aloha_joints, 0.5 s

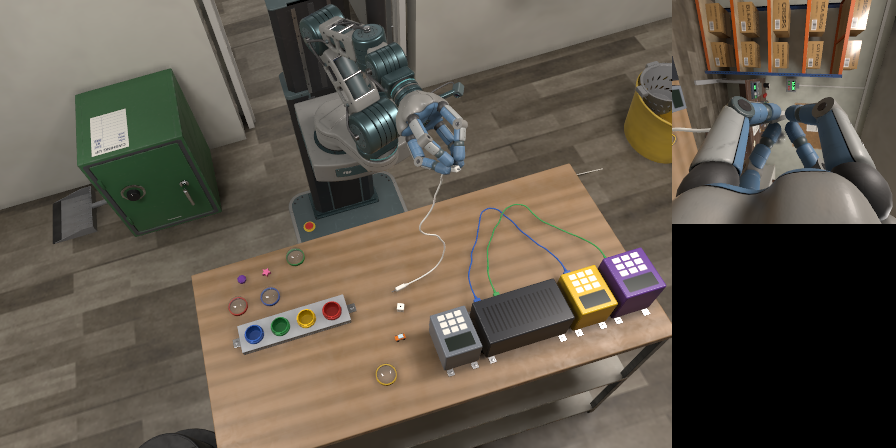R joints -26 6 -55 134 9 19 43, 542 134 1298, 97 18 -14, 23 -68 70, 15, tips 0 -19 157, 16 0 156, 0 15 155, -19 0 157. Torso joints 554. Base. Camera 1169 -155 2186, -53 4 -84, 26 96 -12
[-0.450, 0.110, -0.958, 2.335, 0.164, 0.334, 0.752, 0.09, 0.000, -0.019, 0.157, 0.016, 0.000, 0.156, 0.000, 0.015, 0.155, -0.019, 0.000, 0.157, 0.554, 0.000, 0.000, 0.000]

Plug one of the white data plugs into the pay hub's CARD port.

[-0.451, 0.111, -0.956, 2.331, 0.165, 0.337, 0.752, 0.08, 0.000, -0.017, 0.156, 0.016, 0.000, 0.156, 0.000, 0.016, 0.156, -0.016, -0.002, 0.155, 0.554, 0.000, 0.000, 0.000]
